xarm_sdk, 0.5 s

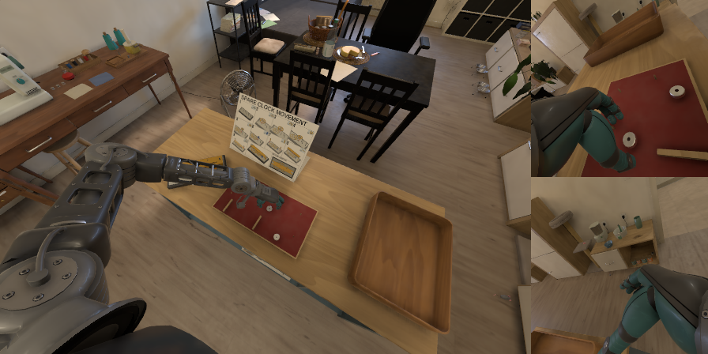R 255 -553 293, 78 25 -57, 9 -95 -29, 96, tips 15 -12 123, 21 106 124, 4 106 125, -13 107 122. L 467 203 50, 0 0 -100, -58 81 0, 61, tips 15 -9 125, 24 -85 126, 7 -85 126, -10 -40 66. Base. Head 36 59. Camera 215 40 787, 42 31 -85, 59 -81 0
right.set_servo_cartesian([254.6, -553.2, 292.7, -153.4, -50.2, -15.5])
right.set_gripper_position(850)
right.move_thumb(14.9, -12.0, 123.1)
right.move_index(21.1, 105.6, 124.2)
right.move_middle(3.9, 106.3, 125.3)
right.move_ring(-12.6, 106.7, 121.6)
left.set_servo_cartesian([467.0, 202.6, 50.5, -180.0, -0.2, -144.5])
left.set_gripper_position(539)
left.move_thumb(15.2, -8.9, 124.8)
left.move_index(24.0, -84.6, 125.7)
left.move_middle(6.8, -84.8, 125.6)
left.move_ring(-9.8, -40.4, 65.6)
base.move(0.0, 0.0, 0.0)
head.move(36.0, 58.7)

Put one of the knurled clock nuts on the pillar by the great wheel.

right.set_servo_cartesian([254.5, -553.1, 292.6, -153.4, -50.2, -15.5])
left.set_servo_cartesian([466.0, 204.0, 44.7, -179.9, -0.2, -144.6])
left.set_gripper_position(393)
left.move_thumb(15.2, -18.9, 124.8)
left.move_index(24.0, -78.3, 125.8)
left.move_middle(6.6, -78.6, 125.6)
left.move_ring(-9.9, -40.7, 65.1)
